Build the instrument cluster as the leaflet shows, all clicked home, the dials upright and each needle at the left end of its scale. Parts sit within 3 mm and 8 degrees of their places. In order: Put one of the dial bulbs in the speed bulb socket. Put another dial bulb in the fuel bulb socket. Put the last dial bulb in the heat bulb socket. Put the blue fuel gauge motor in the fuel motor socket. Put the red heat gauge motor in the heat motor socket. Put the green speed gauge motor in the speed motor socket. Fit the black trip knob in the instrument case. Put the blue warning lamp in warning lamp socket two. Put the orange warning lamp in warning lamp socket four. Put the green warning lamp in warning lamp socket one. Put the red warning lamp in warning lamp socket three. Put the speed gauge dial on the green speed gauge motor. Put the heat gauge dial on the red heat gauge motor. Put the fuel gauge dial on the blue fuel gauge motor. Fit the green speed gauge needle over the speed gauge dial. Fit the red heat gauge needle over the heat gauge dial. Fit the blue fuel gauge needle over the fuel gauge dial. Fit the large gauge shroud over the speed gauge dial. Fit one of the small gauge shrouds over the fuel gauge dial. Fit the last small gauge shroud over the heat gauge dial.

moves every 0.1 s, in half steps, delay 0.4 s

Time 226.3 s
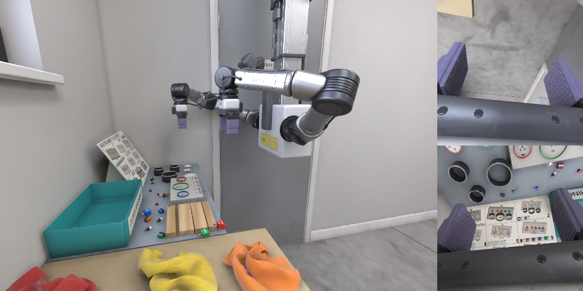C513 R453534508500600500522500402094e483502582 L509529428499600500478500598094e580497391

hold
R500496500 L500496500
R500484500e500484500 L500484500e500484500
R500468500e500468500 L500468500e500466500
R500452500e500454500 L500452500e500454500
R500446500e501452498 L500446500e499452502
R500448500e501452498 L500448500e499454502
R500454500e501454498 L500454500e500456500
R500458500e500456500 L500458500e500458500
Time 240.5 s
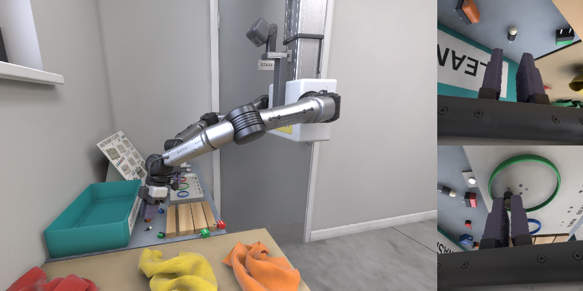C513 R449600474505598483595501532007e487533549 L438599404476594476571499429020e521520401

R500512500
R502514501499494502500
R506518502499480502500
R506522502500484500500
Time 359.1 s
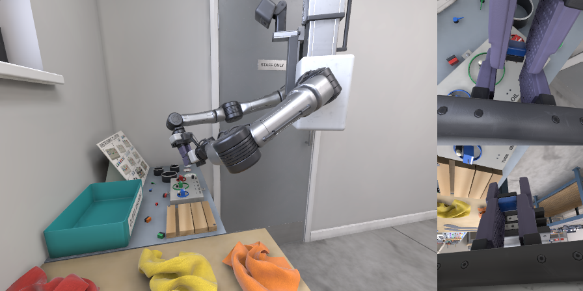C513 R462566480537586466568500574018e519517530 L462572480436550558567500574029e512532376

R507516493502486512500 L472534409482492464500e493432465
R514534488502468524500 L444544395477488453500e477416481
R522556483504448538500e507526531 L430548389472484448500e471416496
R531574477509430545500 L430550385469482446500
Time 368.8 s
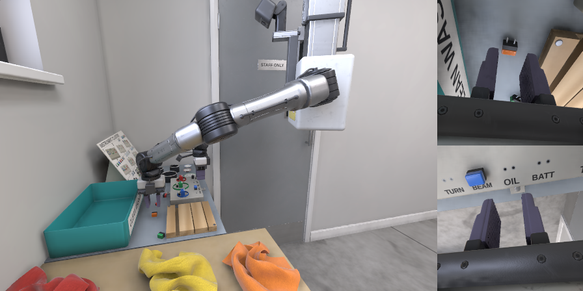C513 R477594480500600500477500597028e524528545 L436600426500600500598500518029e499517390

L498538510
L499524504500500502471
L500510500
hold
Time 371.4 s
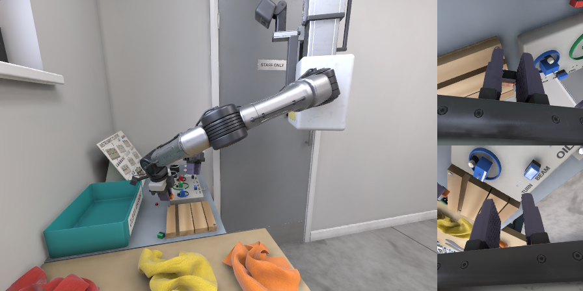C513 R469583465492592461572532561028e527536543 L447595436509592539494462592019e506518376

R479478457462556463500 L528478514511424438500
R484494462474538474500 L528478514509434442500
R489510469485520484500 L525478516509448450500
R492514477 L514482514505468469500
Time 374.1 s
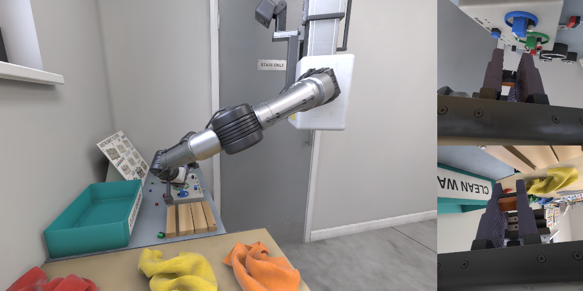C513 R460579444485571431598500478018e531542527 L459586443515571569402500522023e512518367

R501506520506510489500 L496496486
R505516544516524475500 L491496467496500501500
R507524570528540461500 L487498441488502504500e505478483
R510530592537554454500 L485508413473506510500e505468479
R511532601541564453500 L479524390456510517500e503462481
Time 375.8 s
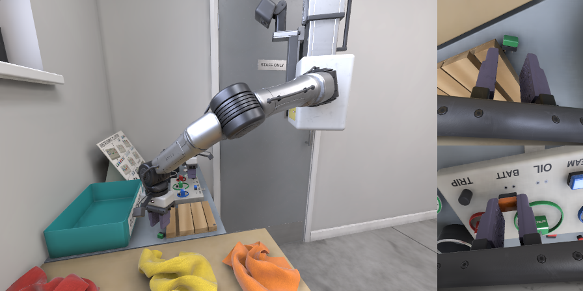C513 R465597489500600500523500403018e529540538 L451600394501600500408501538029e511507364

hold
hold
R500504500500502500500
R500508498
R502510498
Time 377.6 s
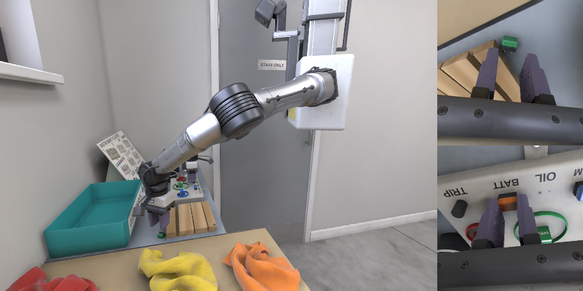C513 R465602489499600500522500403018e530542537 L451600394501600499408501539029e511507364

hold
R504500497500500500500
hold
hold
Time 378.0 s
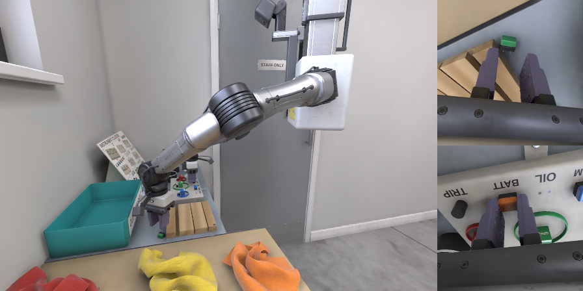C513 R465602489499600500522500403019e531542537 L451600394500600499408501539029e511507364

hold
R502500500500500500500 L502502500
hold
hold
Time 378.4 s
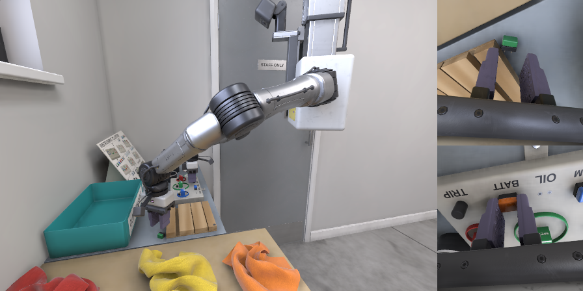C513 R465602489499600500522501403018e530542537 L451600394501600499408501539029e511507364

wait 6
R500500500500500500510 L496504488
L492510477
L492530473500498502500
L493548479
L496552488
L499540496500500500471
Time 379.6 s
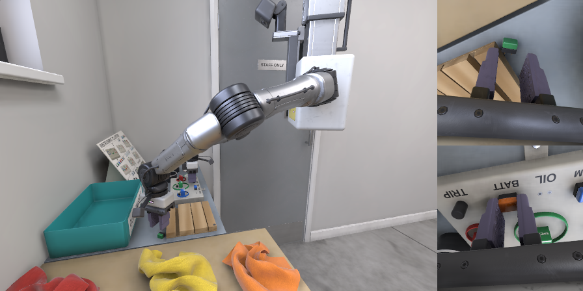C513 R465602489498600500522501403020e530542537 L451601393501600499408501539029e511508364

R500500500 L500522498
hold
L498500500
hold
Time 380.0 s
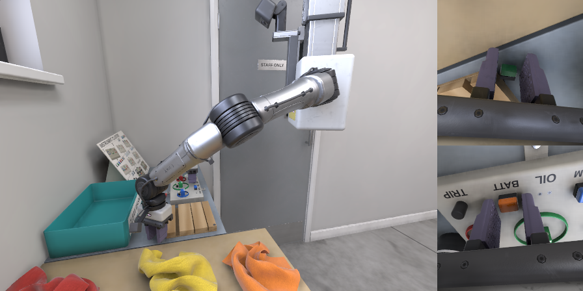C513 R465602489498600500522501403028e530542537 L450610389500600500407500538029e511514367

hold
hold
hold
hold
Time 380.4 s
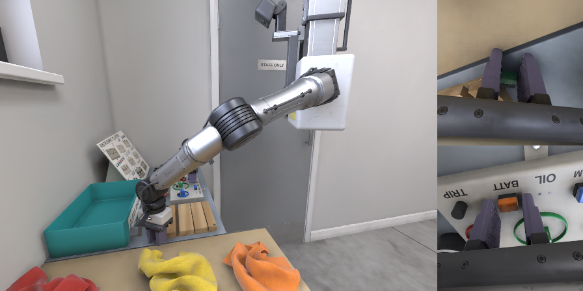C513 R465602489498600500522501403028e530542537 L450611389500600500407500538019e510515367

hold
R502490500 L500496500
R502478502500500498500 L500492498
R505464517 L495486491
R507460535 L489484479
R512472549 L479486457
R511486547 L470494438
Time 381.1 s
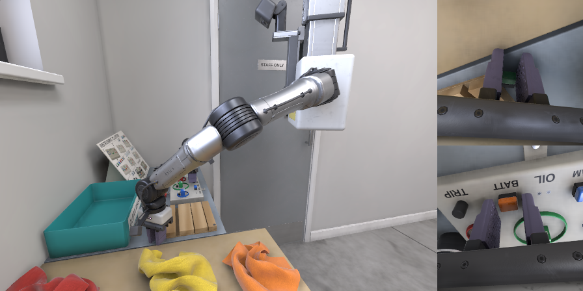C513 R465600489499600500522500403028e530542538 L450610389500600500407500538019e511514367

R508498527 L470502438
L477506453e491512518
L488512476
L493512493
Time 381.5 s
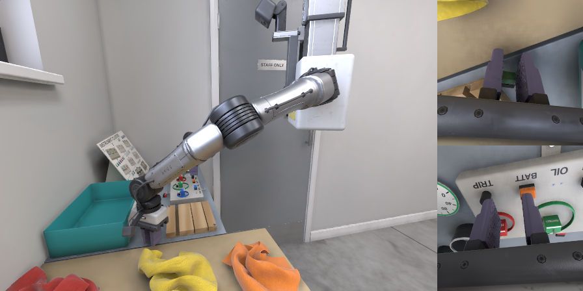C513 R467594497499600500522500403028e531542548 L446608381500600500407500538019e511515366

L500514500
L500508500
L500504500
hold
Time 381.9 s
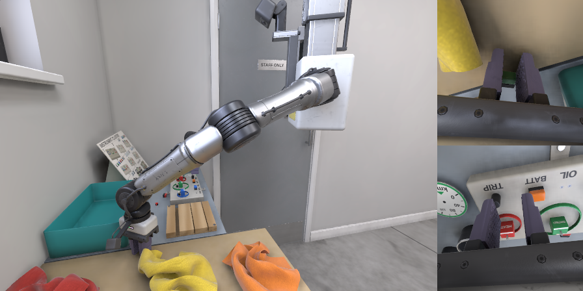C513 R467594498499600500522500403028e532542549 L443609375500600500407500538019e510517369

hold
hold
L500500500500500500510
hold
hold
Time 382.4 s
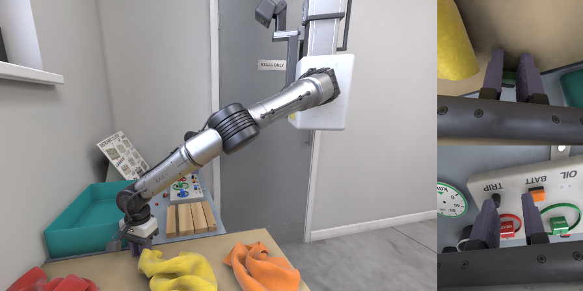C513 R467594498499600500522500403028e532542549 L443611375500600499407500538019e510518370

hold
hold
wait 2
L500494500
L502484502
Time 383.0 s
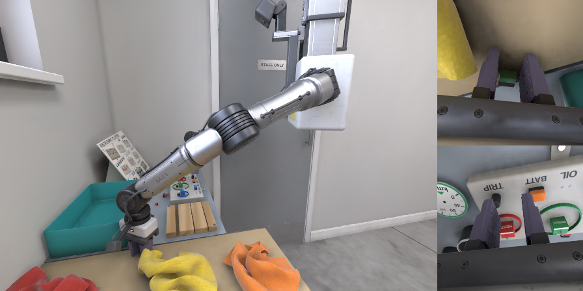C513 R467594498499600500522500403028e532542549 L442611375500600499407500538029e510518370

L505466507
L509452517
L512452528502500500500
L516462538
L513480530
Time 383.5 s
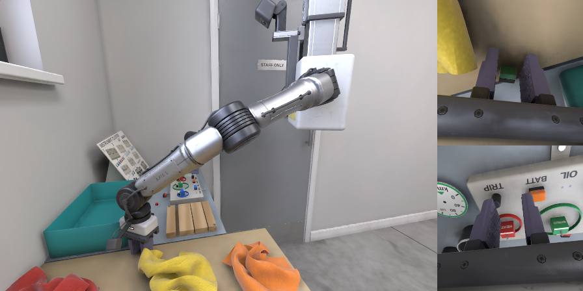C513 R467594499499600500522500403028e532542549 L443609375500600499407500538029e510517369

L507496517
L503504506
hold
hold
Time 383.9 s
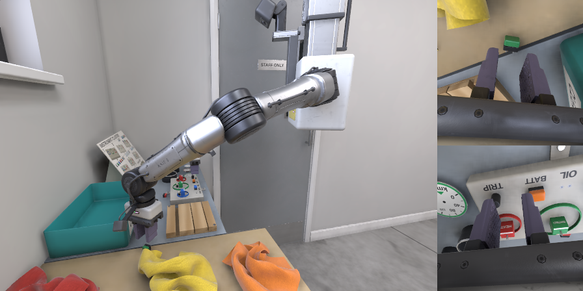C513 R467594498499600500522500403028e532542549 L445600381500600500407500538029e512510364

hold
L501512504
L501528508
L502542512
L502546510
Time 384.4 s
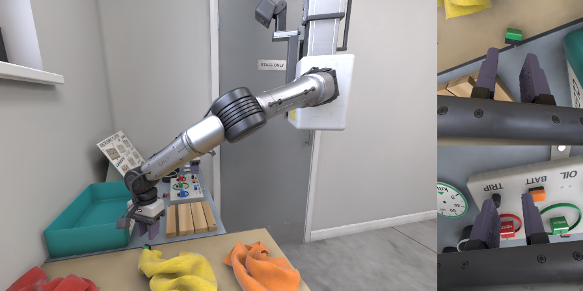C513 R467594498499600500522500403028e532542549 L446600382500600500407500538029e512510363

L501538506
L500524500498500500471
L500510500
hold
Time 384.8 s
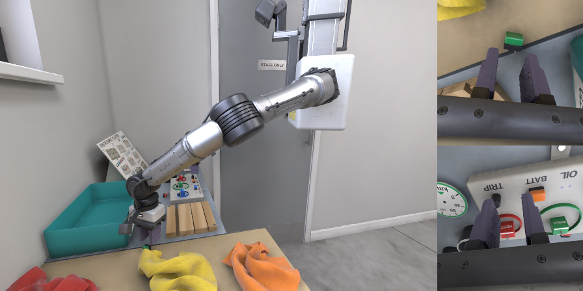C513 R467594499499600500522500403028e532542549 L446608384500600500407500538029e511514367

hold
hold
hold
hold
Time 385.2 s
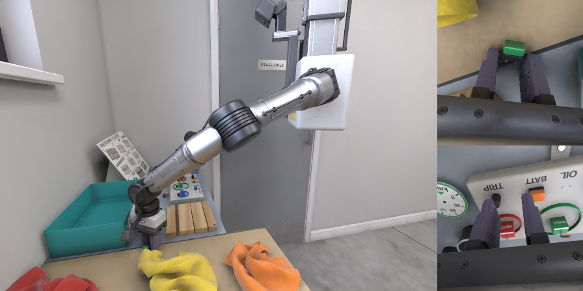C513 R467594498499600500522500403028e532542549 L446611384500600500407500538027e510516368

hold
R501494496495486497500 L500492500
R502488488489470496500 L500482500502502500500e497482494
R504476475477446493500 L503468510504508501500e504472483
R507468465467424493500 L510460525507520505500
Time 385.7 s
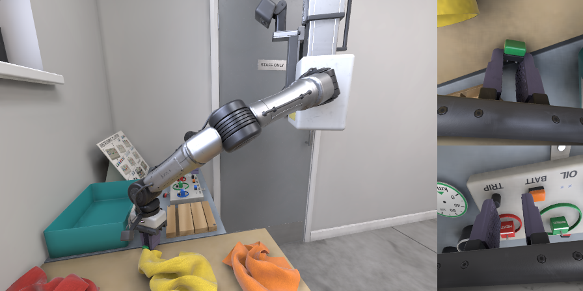C513 R467594498499600500522500403028e532542549 L446611384500600500407500538019e510516368

R510462458459410496500 L523462555511544508500
R509462456456408501500 L533470584518566513500
R509460456451408508500 L542476605521582521500
R510458458448410514500 L546478612522590527500e517488477
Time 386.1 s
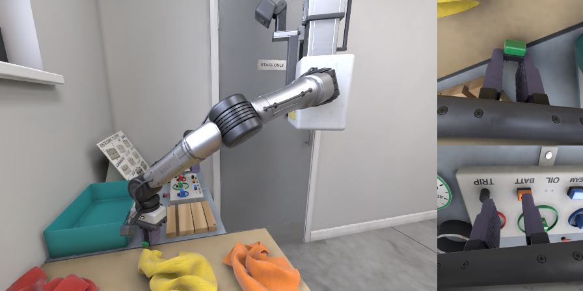C513 R468591495504599489548489413028e531541550 L447606386499600501409499542019e510513367

R511458456443412521500 L548478616519592533500e512492484
R509458456441416525500 L548478616518592538500e507496491
R510462458442424529500 L548478616515590542500e502502498
R510470460448436528500 L546478616513586545500e495504507
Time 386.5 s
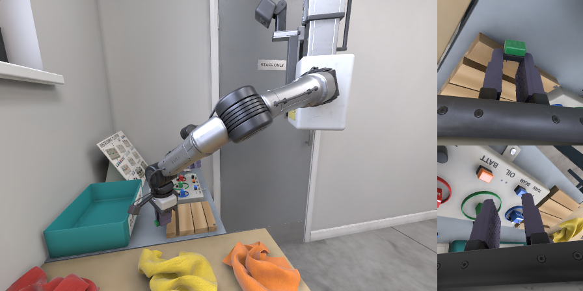C513 R470583486518592465589470466028e530539549 L453600403491598515440482578019e514509360

R511488464461456522500 L546478616510584549500
R511506468476474514500 L548478616508582553500
R511516478 L548478616507580560500
R508512485 L548478614505574562500
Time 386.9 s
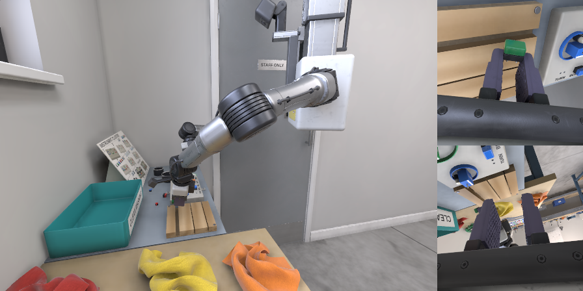C513 R472575478529577443594486530028e529540546 L463595427480592535505465594019e516508358

R503506493500500502500 L538474603503564556500
L527474585501548546500
L512478555501528530500
L505486532502514516500
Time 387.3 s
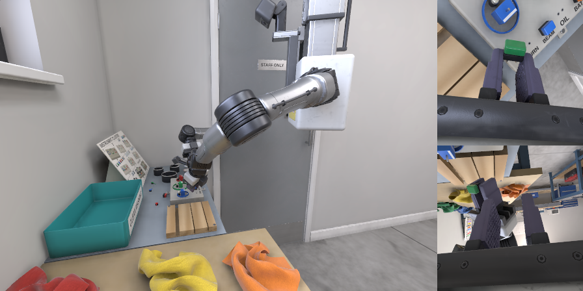C513 R475576471533570437589500546028e530542541 L474590454471578555572480566019e513513363

hold
L498498502
hold
hold
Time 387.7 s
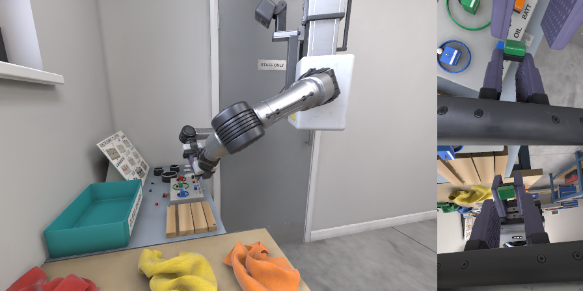C513 R475576471533571437589500546028e530542542 L477586467467570563589500546019e512517367

R505508493
R508516487
R510518484
R506514489500500500471
R503506493
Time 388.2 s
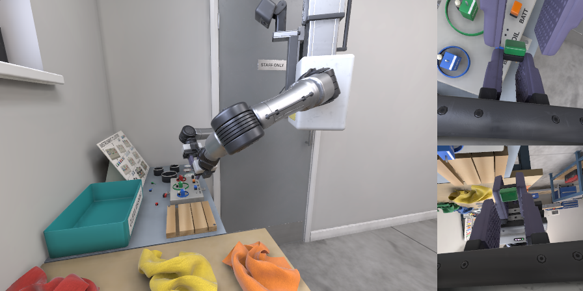C513 R475576471532571437589500546028e531542541 L477585467467570563589500546019e512517367

hold
hold
hold
hold
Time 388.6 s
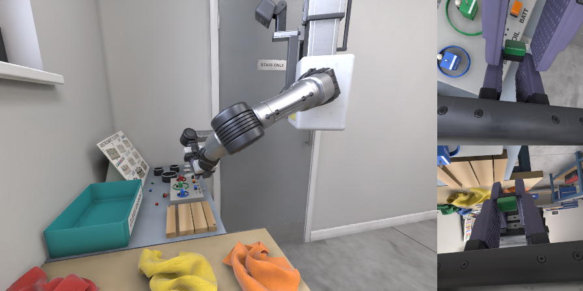C513 R477579469533571437589500546026e531544540 L477585467467570563589500546019e512517367

hold
hold
L498500500498500500510
hold
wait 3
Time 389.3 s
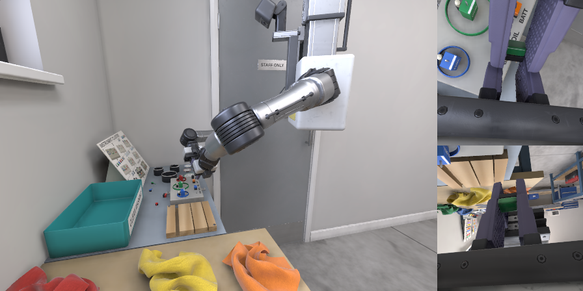C513 R476579468532571437589501546018e531544540 L477585467467570563589500546019e512517367

hold
L503498493
L510496484
R500504498501496504500 L518490461
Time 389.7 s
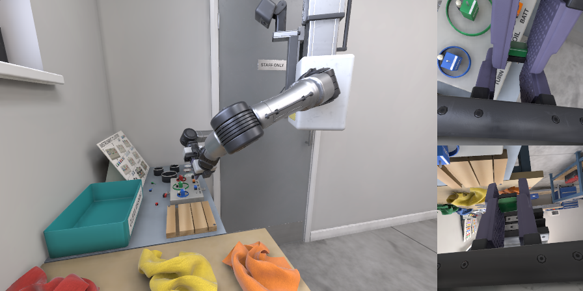C513 R477579468533571437589500546018e531544540 L477585467467570563589500546029e511517367

R499508496504488514500 L528484435
R501514492509472531500 L536478407
R500522486515452548500 L541474386e572446412
R499530482519436558500 L538476393e571446422
R499532482523428559500 L528482421e556458445
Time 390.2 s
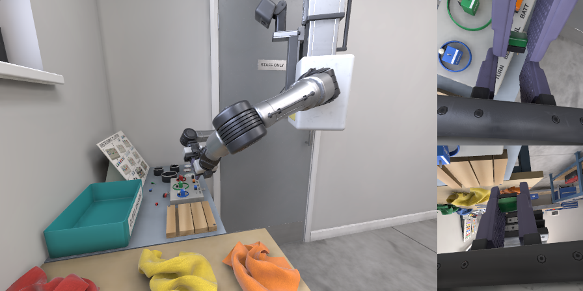C513 R477579469533571438588501547018e531544540 L479584464467570563589500546029e514516364

R498532484529422556500 L516490457
R498530486532418550500 L506496485
R498530484533418542500
R498530486533422533500e487470455
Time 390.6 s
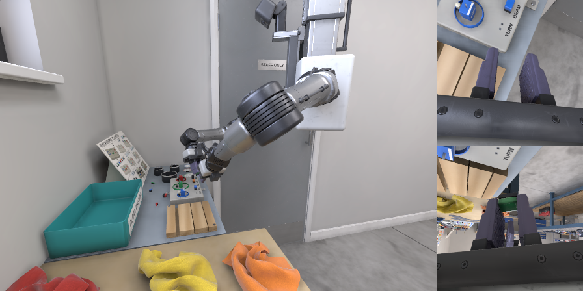C513 R476584465524587457560522577018e529540536 L488579441467570563589501546029e530505345

R498530490528440522500
R497530494518462513500 L500500500
R500530498509482505500
R502522498
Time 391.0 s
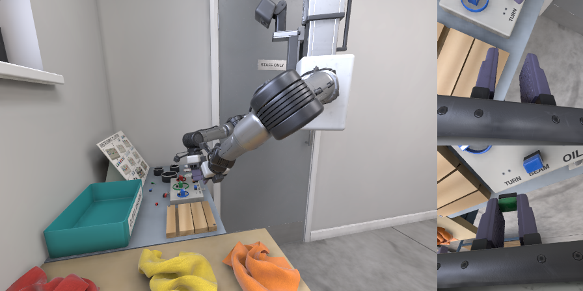C513 R476590463510598484509516598018e527536530 L489578437467570563589500546029e532504344

R502512500
R500504500500500500500
hold
hold
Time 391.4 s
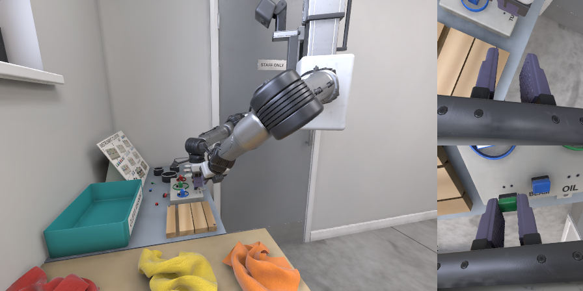C513 R476597461501600500476500597018e527534522 L489578437467571563589500546029e531504344

hold
R500500500
R500504498
R502508498
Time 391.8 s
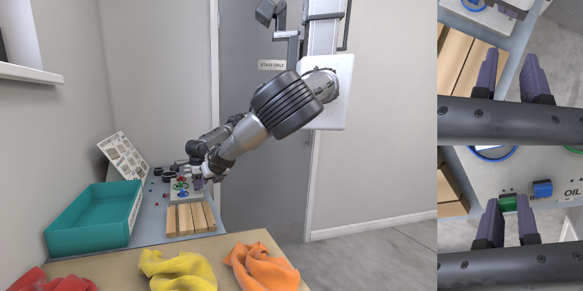C513 R476598461501600500476500597018e527534522 L489578437467570563589500546029e531504344

R502510498
R500512498
R500512500
R500512500
R502514502
R502516502
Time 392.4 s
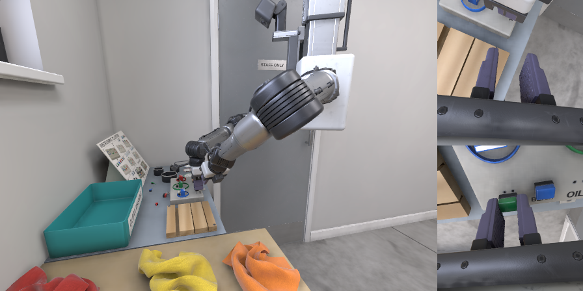C513 R476599461501600500476500597018e527535521 L489578437467571563589500546029e531504344

R504518501
R507518503
R507520503
R509522505
